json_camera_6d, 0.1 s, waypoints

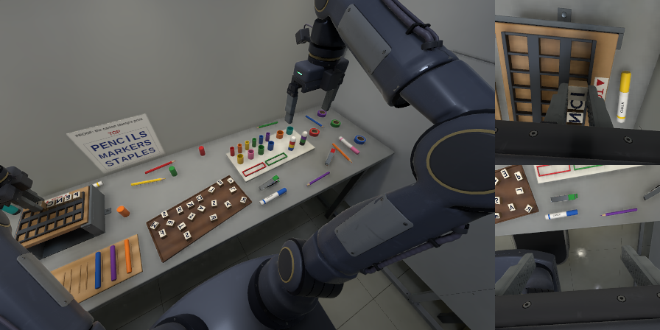R 157 -138 474, 0 65 76, 89 -35 30, 110. L -666 123 582, 0 65 76, -47 -67 57, 23. Base. Camera 648, 0 -65 -76
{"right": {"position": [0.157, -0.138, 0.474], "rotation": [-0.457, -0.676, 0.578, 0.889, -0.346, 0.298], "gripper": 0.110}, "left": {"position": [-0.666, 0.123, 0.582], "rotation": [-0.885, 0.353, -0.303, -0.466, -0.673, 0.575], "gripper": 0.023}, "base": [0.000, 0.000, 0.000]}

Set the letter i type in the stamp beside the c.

{"right": {"position": [0.157, -0.138, 0.474], "rotation": [-0.457, -0.676, 0.577, 0.889, -0.346, 0.299], "gripper": 0.110}, "left": {"position": [-0.666, 0.130, 0.591], "rotation": [-0.885, 0.353, -0.303, -0.466, -0.673, 0.574], "gripper": 0.000}, "base": [0.000, 0.000, 0.000]}
